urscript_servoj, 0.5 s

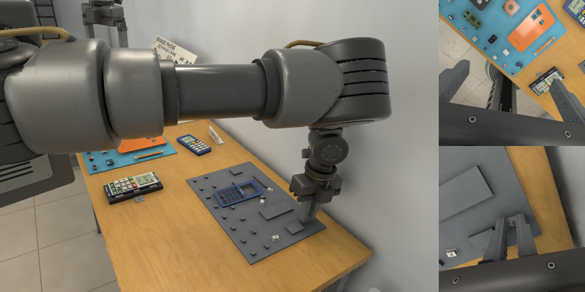R joints 94 32 -126 75 -59 12 -112, 593 -350 871, 0 0 -100, 92 -39 0, 13. L joints 142 40 -117 134 -70 34 -157, 381 264 1172, 0 0 -100, 39 -92 0, 110. Torso joints 776. Base. Camera 48 -606 1384, 58 64 -51, 76 -65 5
servoj([1.6460, 0.5595, -2.1942, 1.3082, -1.0212, 0.2078, -1.9595]) # right
rq_move(225) # right
servoj([2.4807, 0.6989, -2.0360, 2.3376, -1.2143, 0.5954, -2.7329]) # left
rq_move(0) # left
set_torso([0.776])
set_base([0.000, 0.000, 0.0000])

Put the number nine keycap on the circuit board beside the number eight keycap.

servoj([1.7495, 0.5853, -2.1770, 1.5450, -1.0705, 0.1634, -2.0101]) # right
rq_move(231) # right
servoj([2.4803, 0.6984, -2.0363, 2.3364, -1.2145, 0.5954, -2.7339]) # left
set_base([0.000, 0.000, 0.0001])
